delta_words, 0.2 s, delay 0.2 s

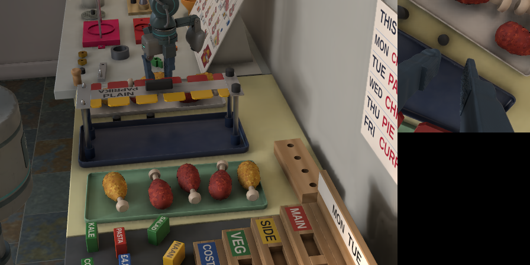R -110 791 1592, -3 99 10, 92 -2 39, 32. Camera 912, -1 52 86, 100 2 0

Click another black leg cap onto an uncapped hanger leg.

R left 36 down 62 away 1 tipnear 6 cw 10 tipright 1
